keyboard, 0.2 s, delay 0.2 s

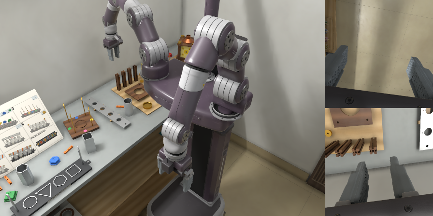R -292 840 1452, 0 100 -2, -63 -2 -77, 36. L 33 775 552, 0 100 0, 74 0 -67, 94. Base. Camera 1108, -1 65 76, 100 1 0

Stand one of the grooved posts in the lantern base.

R> f34 w1
